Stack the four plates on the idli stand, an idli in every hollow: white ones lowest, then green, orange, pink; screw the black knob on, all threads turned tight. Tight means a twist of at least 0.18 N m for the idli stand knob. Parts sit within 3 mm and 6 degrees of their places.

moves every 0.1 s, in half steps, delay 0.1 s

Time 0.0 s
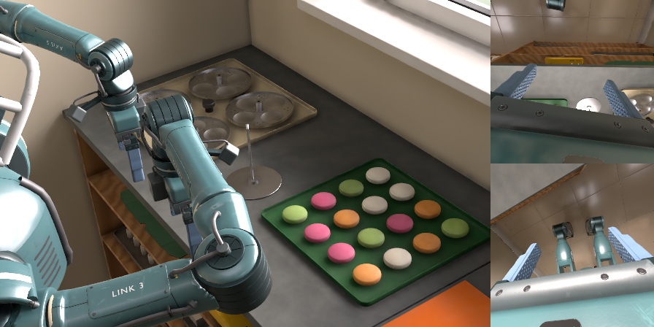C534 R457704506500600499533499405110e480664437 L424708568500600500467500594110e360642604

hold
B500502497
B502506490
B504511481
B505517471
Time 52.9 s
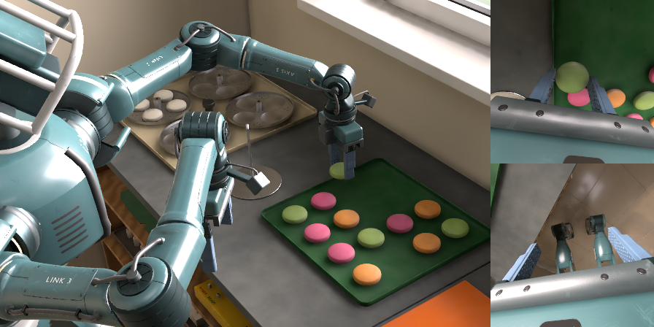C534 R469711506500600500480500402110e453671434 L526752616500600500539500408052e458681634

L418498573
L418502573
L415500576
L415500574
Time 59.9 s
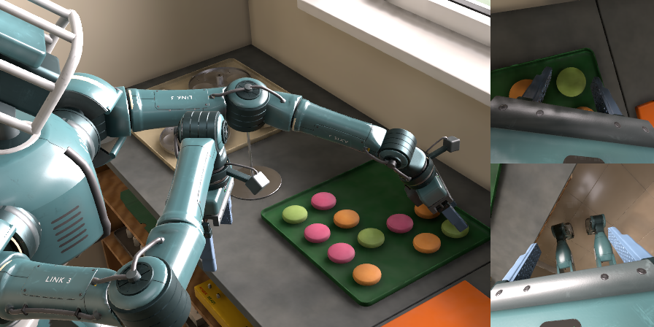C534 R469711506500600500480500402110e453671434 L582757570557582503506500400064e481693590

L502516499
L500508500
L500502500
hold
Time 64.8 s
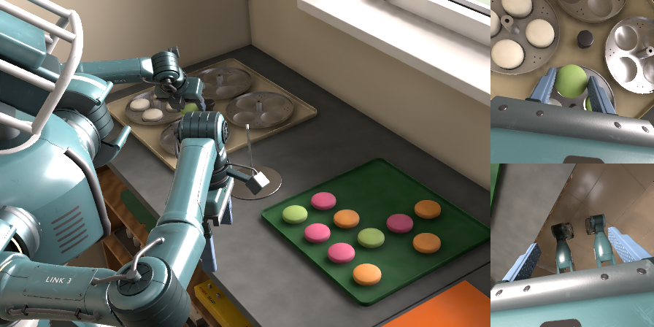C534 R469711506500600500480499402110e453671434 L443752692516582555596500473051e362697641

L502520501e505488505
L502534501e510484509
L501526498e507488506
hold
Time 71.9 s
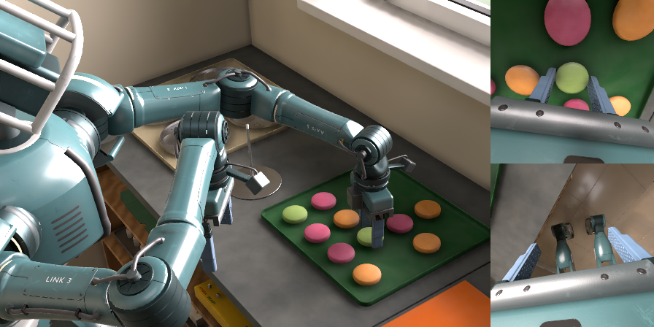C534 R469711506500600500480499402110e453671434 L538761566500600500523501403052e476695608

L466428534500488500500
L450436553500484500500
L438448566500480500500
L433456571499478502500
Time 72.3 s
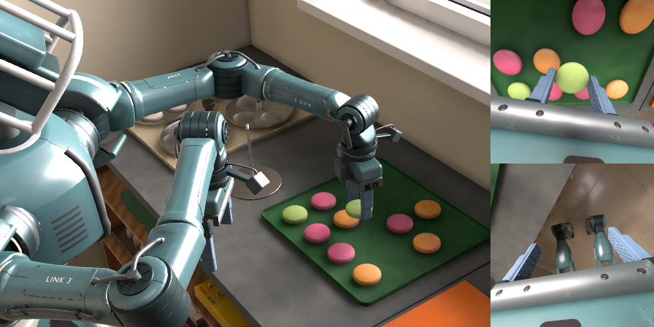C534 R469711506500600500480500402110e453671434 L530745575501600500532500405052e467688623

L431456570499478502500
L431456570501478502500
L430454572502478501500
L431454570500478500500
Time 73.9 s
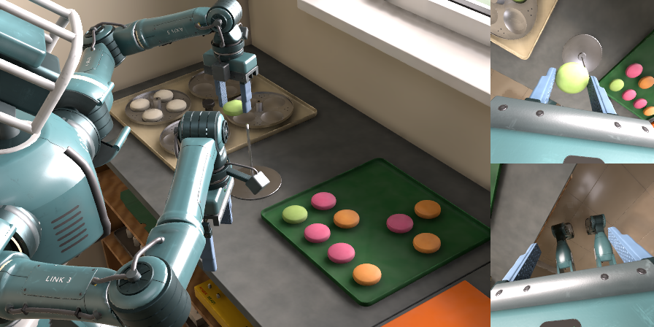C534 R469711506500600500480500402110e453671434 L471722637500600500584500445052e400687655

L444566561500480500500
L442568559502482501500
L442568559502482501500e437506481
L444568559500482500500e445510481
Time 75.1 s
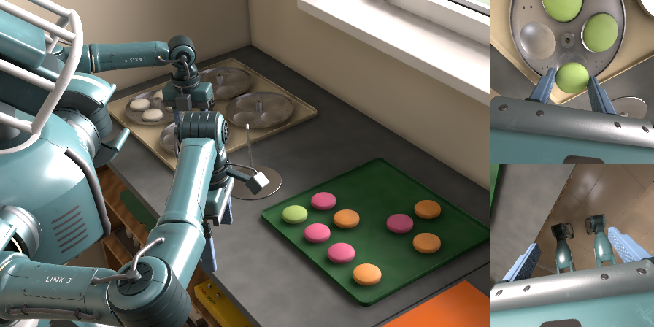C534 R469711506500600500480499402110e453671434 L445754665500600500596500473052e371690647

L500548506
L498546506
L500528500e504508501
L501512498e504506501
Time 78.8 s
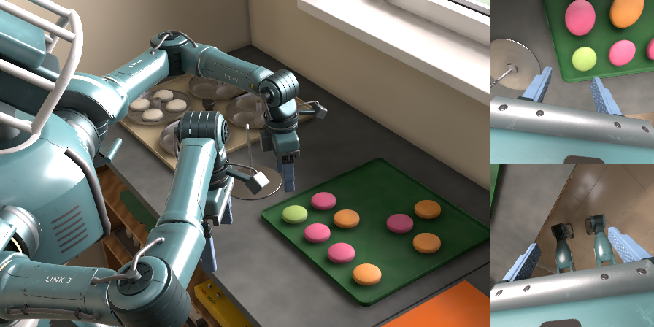C534 R469711506500600500480499402110e453671434 L499750593499600500511500401064e444692644

L513538483501508498500
L506514493
hold
hold
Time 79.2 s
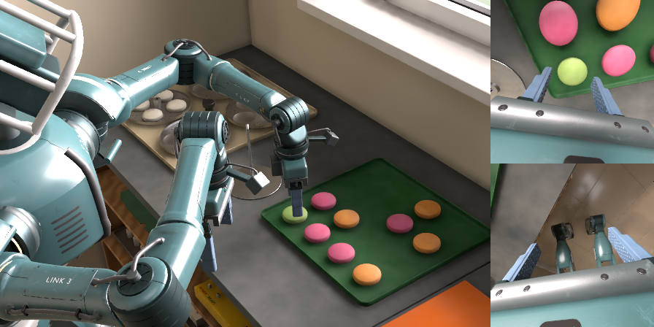C534 R469711506500600500480499402110e453671434 L501757590500600501506501400064e447693642

hold
L498518499
L496534499
L496530499
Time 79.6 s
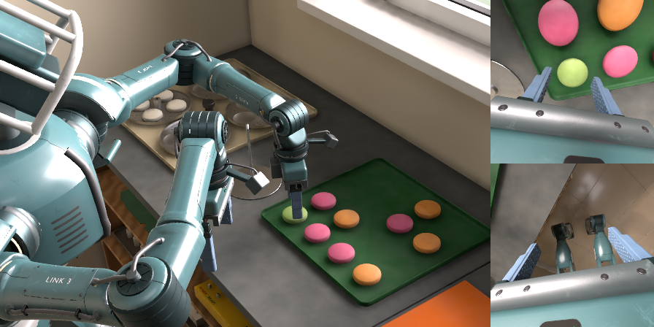C534 R469711506500600500480500402110e453671434 L501760590500600500506500400064e447694642

L498518499
L500510500
hold
hold
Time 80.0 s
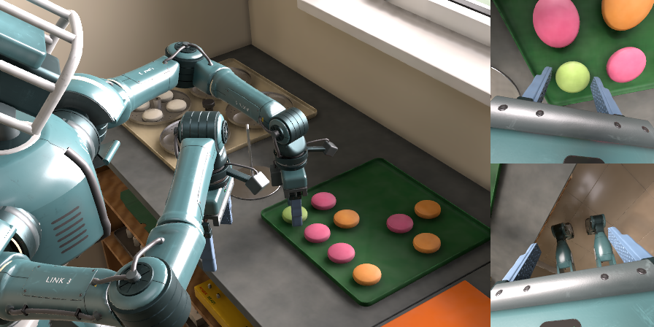C534 R469711506500600500480499402110e453671434 L501763590500600500506500400064e447695642

hold
L500498500500500500486
hold
L500500500
hold
L500488500
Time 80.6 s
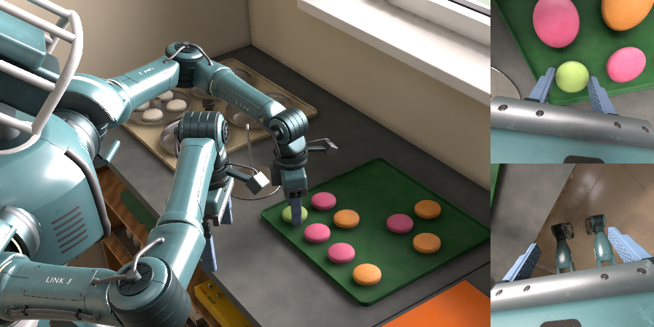C534 R469711506500600500480499402110e453671434 L501763590500600500506500400053e447695642

L500466500
L492440508
L479416523500498500500
L469408539500494500500
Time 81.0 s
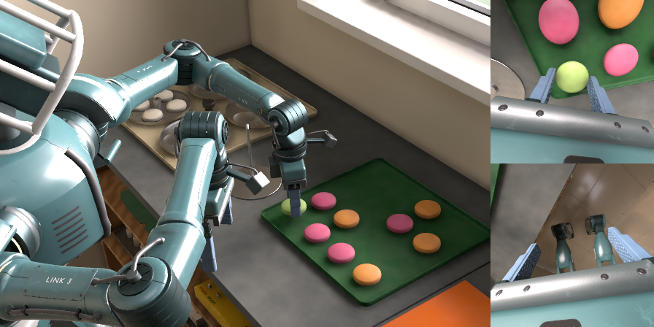C534 R469711506500600500480500402110e453671434 L499753592500600500506500400052e443691645

L460414549500494500500
L454422554499494502500
L453422558499494502500
L450422561500492500500
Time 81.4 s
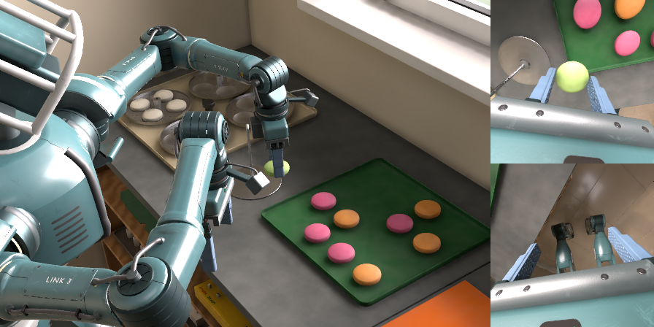C534 R469711506500600500480500402110e453671434 L492737601500600500510500401052e434687650

L448428562500492500500
L444442568499492502500
L438460574499492502500
L435482580500490500500e402496508
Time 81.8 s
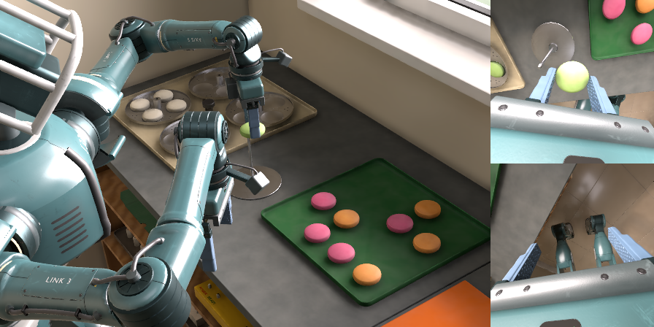C534 R469711506500600500480500402110e453671434 L480721615500600500517500401052e417683654

L434506581500492500500e398500501
L437526580502492501500
L438540576502490501500
L438548574502488501500
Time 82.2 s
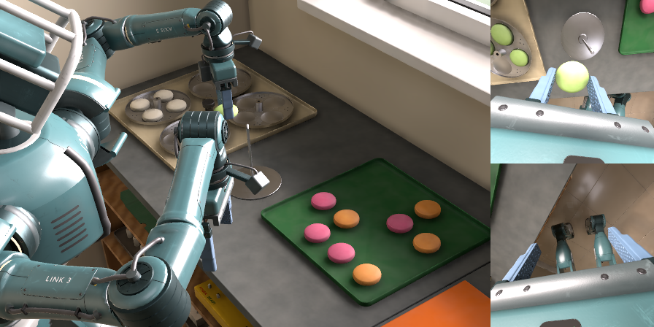C534 R469711506500600500480500402110e453671434 L464723635500600500524500403052e390682653

L440552575502490501500
L443554573500492500500e434502478
L441556573500490500500e438510477
L441554573502490501500
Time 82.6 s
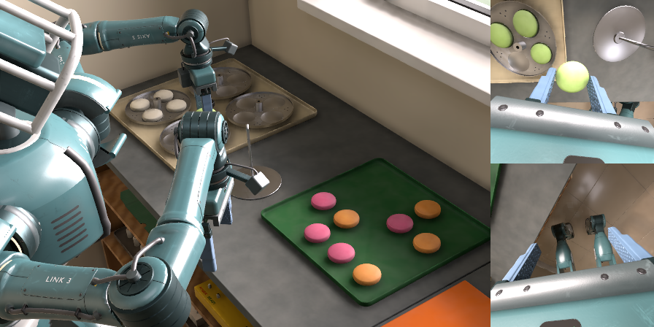C534 R469711506500600500480500402110e453671434 L451735651500600499531499405052e374682648

L441554573502492501500
L441556573502492501500
Re500500500 L441554573500490500500e471512484
L447548564500492500500
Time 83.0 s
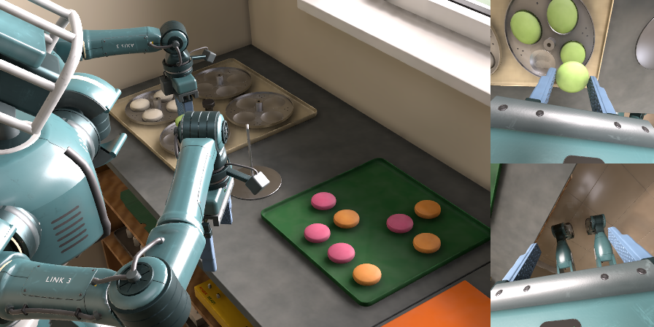C534 R469711506500600500480500402110e453671434 L440746665500600500537500407052e367682645

L460538549502494501500
L476522529
L491508512
L497500503
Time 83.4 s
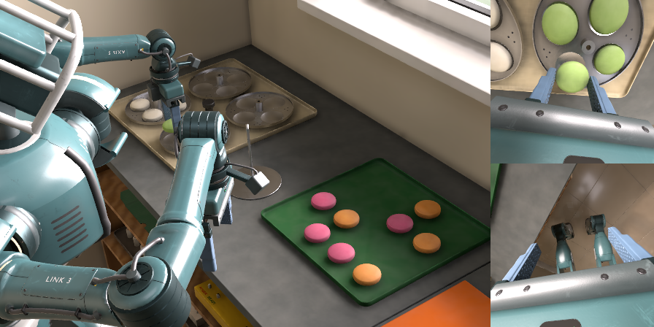C534 R469711506500600500480500402110e453671434 L431754676499600500541500409052e364684643

hold
hold
L502526499500498500500
L502548499
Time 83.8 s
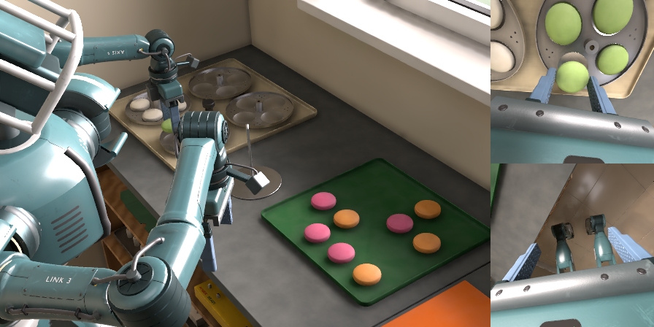C534 R469711506500600500480500402110e453671434 L431756677499600500541500409052e365684644

Re500500500 L502544499e503518503
L501526498
L500512500
L500504500
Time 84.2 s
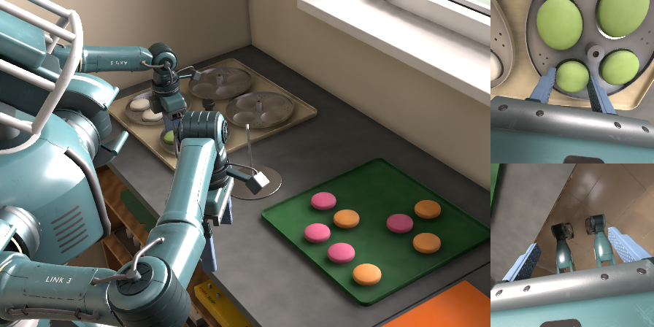C534 R469711506500600500480500402110e453671434 L431763676500600500542500409052e366687644

hold
hold
L500500500
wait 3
L500500500500500500512
hold
hold
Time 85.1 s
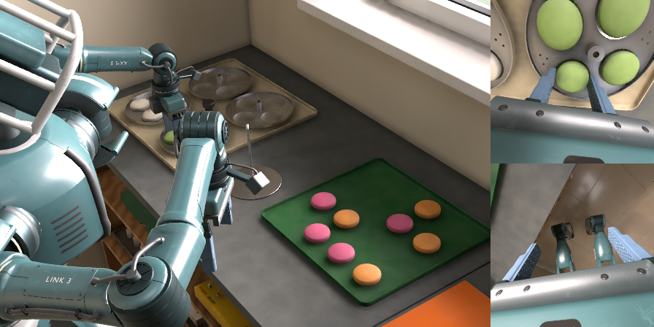C534 R469711506500600500480499402110e453671434 L431763676500600500542500409057e366687644

hold
L500492500
L501472498
L508450486500502500500
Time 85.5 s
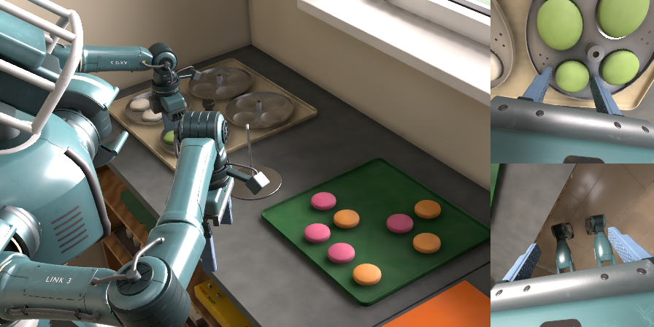C534 R469711506500600500480499402110e453671434 L431761676500600500542500409064e365686644

L527432464500504500500e499484498
Re500500500 L542426445498506499500e505488504
L551436433498506499500e514486508
L556442424500506500500e525488513
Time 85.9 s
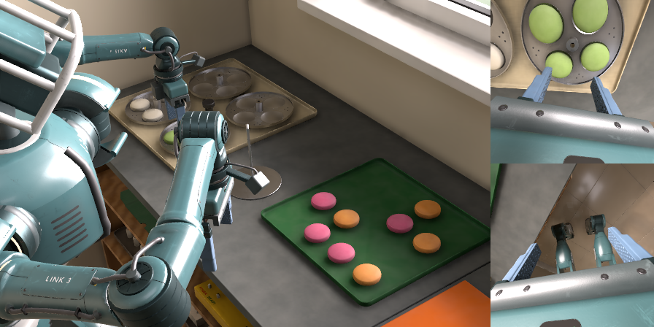C534 R469711506500600499480499402110e453671434 L437747667500600500539500408064e366682645

L559446423500508500500e534496520
L559446423498508499500e542500522
L559446423498508499500
L557446422498508501500
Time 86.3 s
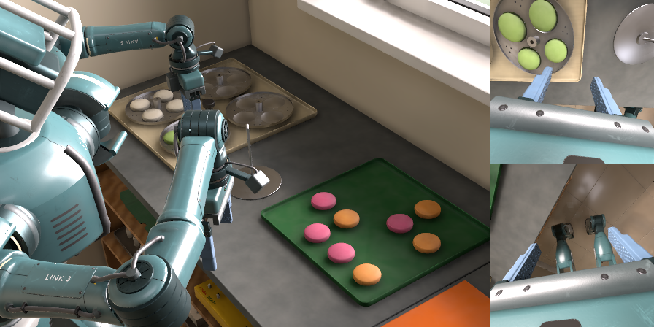C534 R469711506500600500480500402110e453670434 L448736653500600500534500406064e372681648

L559446423498508499500
L559450423500508500500e581502522
L560456419500508500500e594508520
L563466416498508501500e602510515
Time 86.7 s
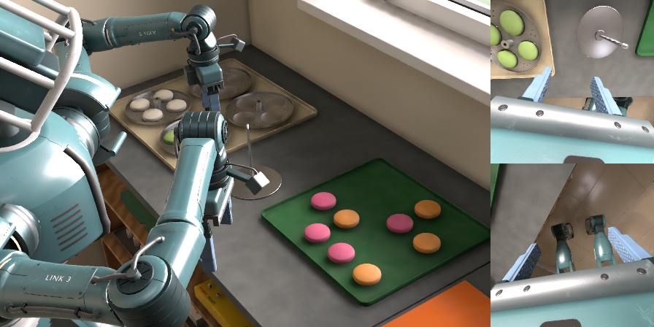C534 R469711506500600500480499402110e453671434 L461724636500600501528501404064e388681653

L565480414498508501500
L565498414498508499500
L565514414498506499500
L565526414500506500500
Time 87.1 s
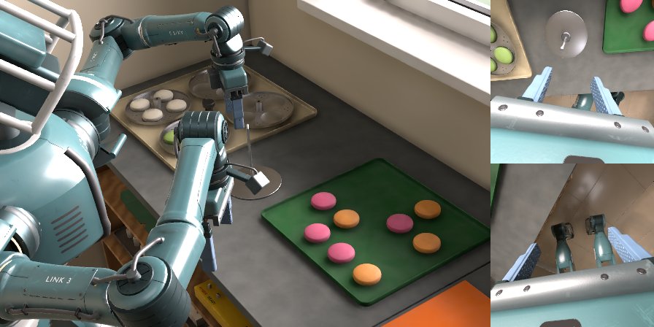C534 R469711506500600500480499402110e453671434 L476719614500600500522500402064e418683654

L563534416500508500500
L562540417500510500500
L562542417498510499500
L562544417499508498500
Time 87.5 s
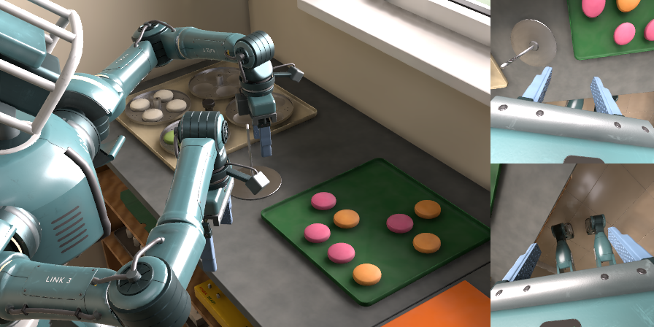C534 R469711506500600499480499402110e453671434 L488726598499600500517500401064e435685649

L560542419501508498500e582518450
L560542419500508500500e580514443
L562542419498508499500
L562542419499508498500
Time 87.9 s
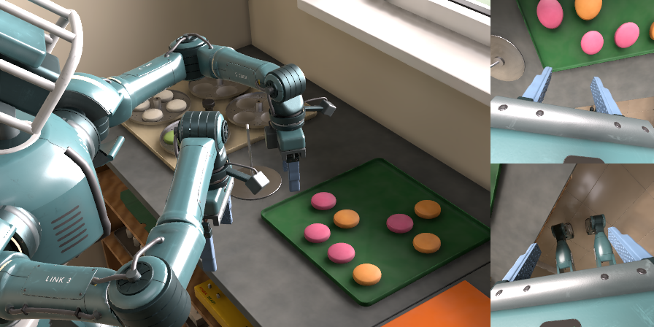C534 R469711506500600499480499402110e453671434 L502735580499600500510500401064e454690637

L562544419501508498500
L562544419500508500500
L561542421498506499500
L561542421499506498500
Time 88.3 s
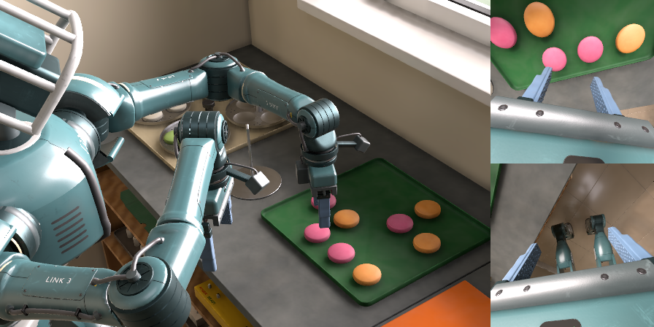C534 R469711506500600499480499402110e453671434 L517746559499600500503500400064e471696616

L562542419499508498500
L556540426500508500500
L544532444500506500500
L531520463
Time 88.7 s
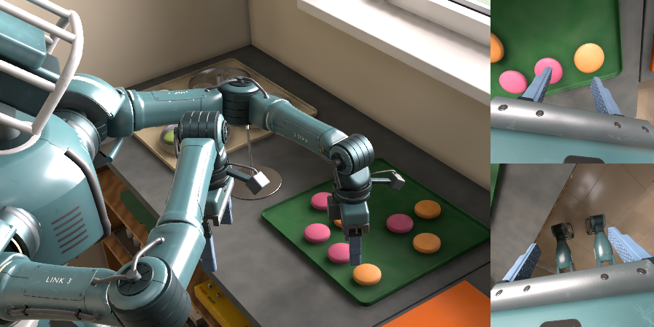C534 R469711506500600500480499402110e453671434 L529755542499600500498500400064e479699597

L514508485499502498500
hold
hold
L500500500
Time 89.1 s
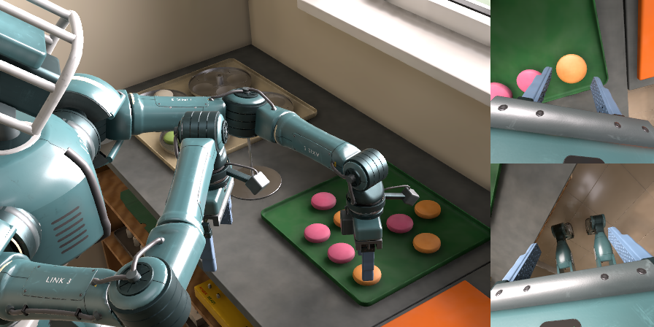C534 R469711506500600500480499402110e453671434 L532756539500600500497500400064e479699594

L502508501
L504524501502498501500
L503532503
L503528503
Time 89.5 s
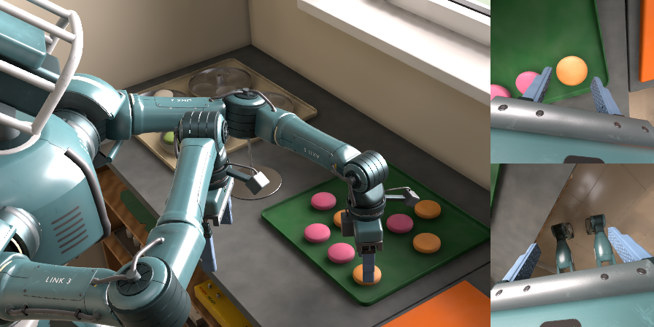C534 R469711506500600500480499402110e453671434 L532759539500600500497500400064e479700593

L502516501
L500508500
hold
hold
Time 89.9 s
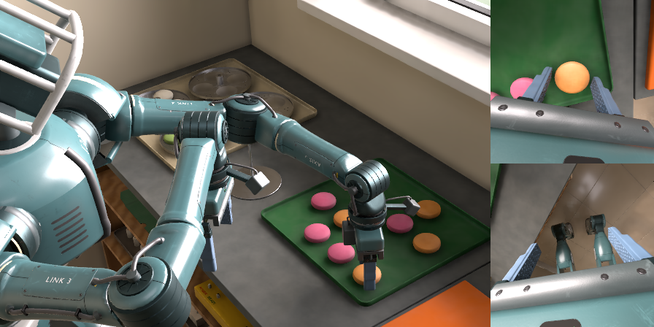C534 R469711506500600500480500402110e453671434 L533763539500600500497500400064e479702592

hold
L500498500500500500487
hold
hold
hold
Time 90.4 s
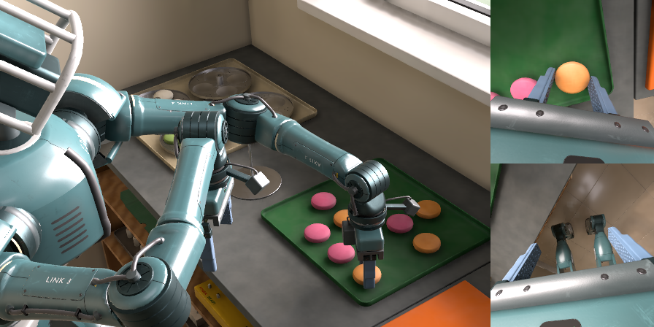C534 R469711506500600500480500402110e453671434 L533763539500600500497500400053e479702593

L500492500
L499470502
L494454513500498500500
L485452541500492500500
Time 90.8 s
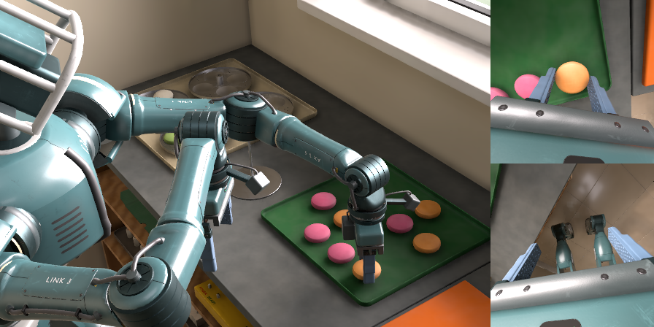C534 R469711506500600500480500402110e453671434 L532757540500600500498500400052e479700595

L475462568500486500500
L468480587500484500500
L463494596500482500500
L462500600499480502500
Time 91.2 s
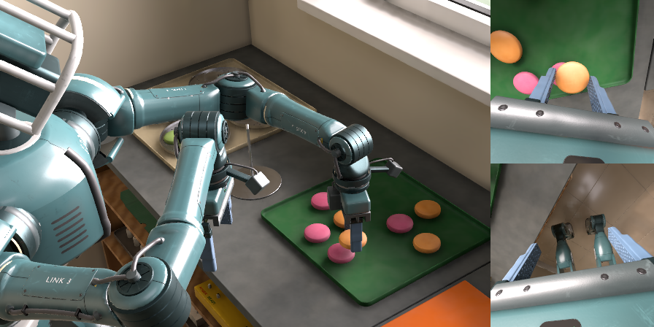C534 R469711506500600500480500402110e453671434 L525752558501600500510500401052e473698613

L462500602499480502500
L463500598500480500500
L463500598500482500500
L464498602502482501500
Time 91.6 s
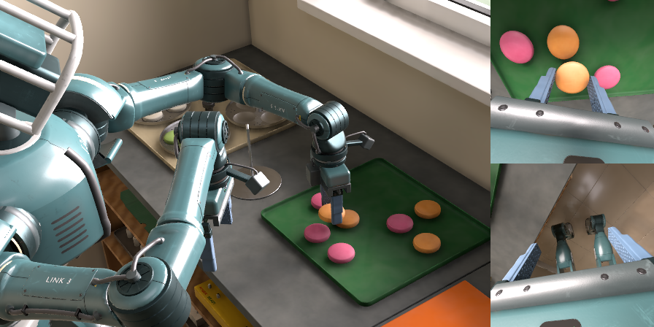C534 R469711506500600500480500402110e453671434 L518752578501600500523500403052e464697627

L464498602502480501500
L462500600500480500500
L463500598500482500500
L462500600500482500500
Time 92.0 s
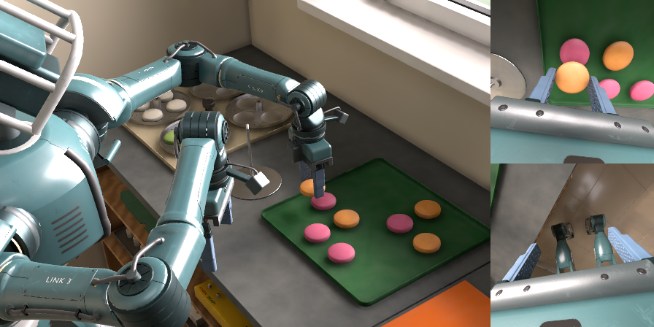C534 R469711506500600500480500402110e453671434 L509752603501600500539500408052e445693644

L462498600500480500500
L462498600501480502500
L462498600502480501500
L462500600500480500500
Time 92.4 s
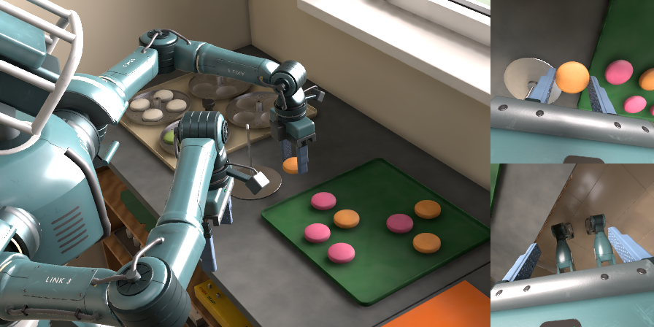C534 R469711506500600500480500402110e453671434 L501752625500600500553500415052e430688651

L462498600500482500500
L462500600502482501500
L462500600502482501500
L462498600500480500500
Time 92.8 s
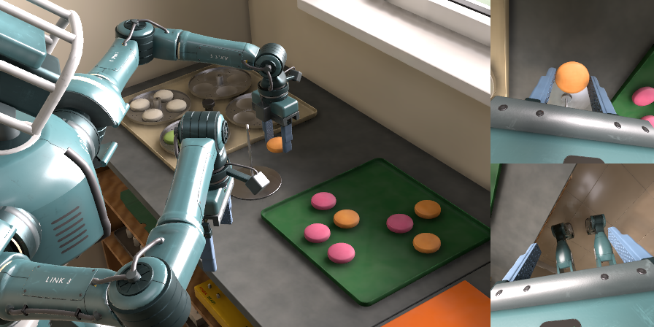C534 R469711506500600500480500402110e453671434 L494752644500600500563500422052e421684653

L462498600500480500500
L463500598500482500500e470494504
L463500598500480500500
L463500596500478500500
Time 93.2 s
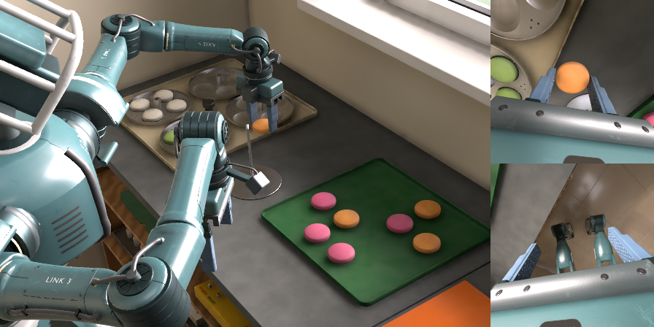C534 R469711506500600500480500402110e453671434 L485752666500600500574500433052e413681654

L461502595502478501500
L463506596502482499500
L467510590502486499500
L472510571502488501500
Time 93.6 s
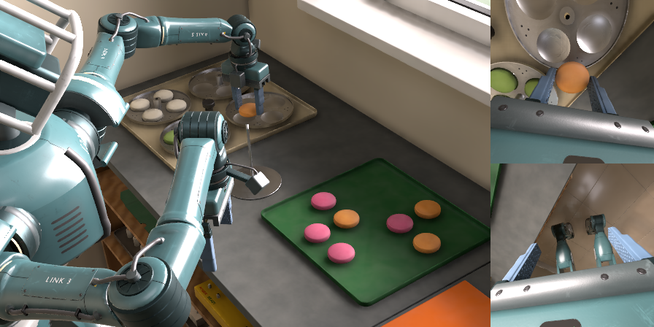C534 R469711506500600500480500402110e453671434 L477753688500600500583500445052e411680655

L482508545500492500500
L492504523500496500500
hold
hold
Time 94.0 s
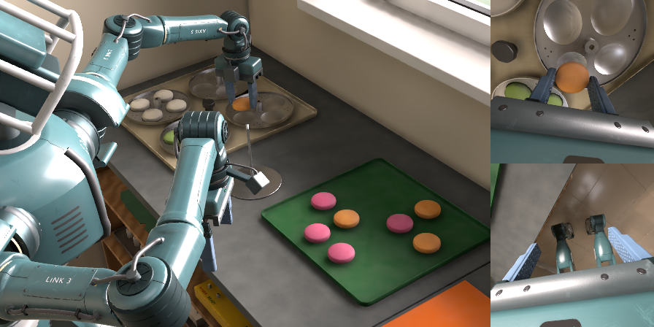C534 R469711506500600500480500402110e453671434 L474755696500600500586500449052e414682654

hold
L499524502
L499548504
L501544502
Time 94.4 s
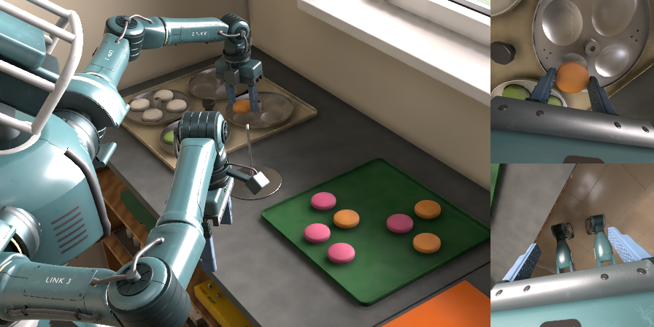C534 R469711506500600500480500402110e453671434 L474760696500600500586500449052e415682654

L500528500
L500512500
hold
L500500500
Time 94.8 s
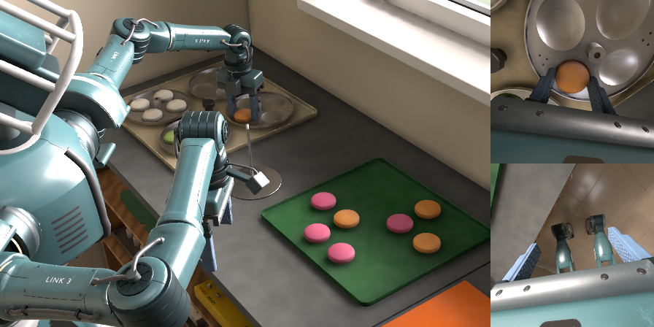C534 R469711506500600500480500402110e453671434 L474764696500600500586500449052e417683654

hold
L500500500500500500512
hold
hold
hold
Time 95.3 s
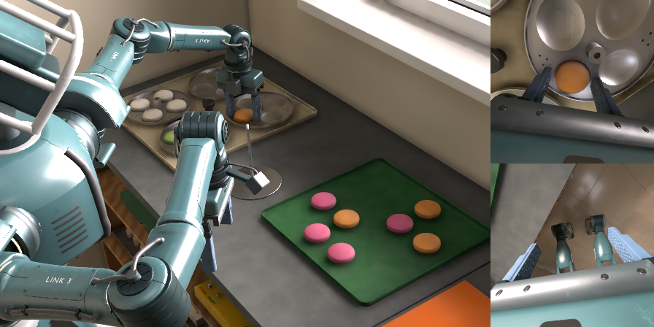C534 R469711506500600500480499402110e453671434 L474764696500600500586500449064e417683654

L500496500
L501476498
L503456490
L516452465500506500500
L533458434500512500500
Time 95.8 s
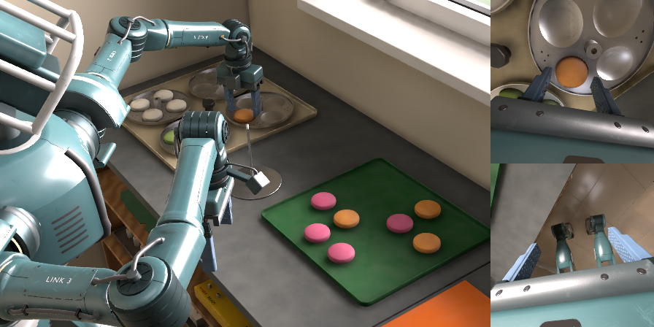C534 R469711506500600500480499402110e453671434 L475757695500600500586500448064e414681654

L542476414500514500500
L545492404500514500500
L548500401498516501500
L548502401498516501500
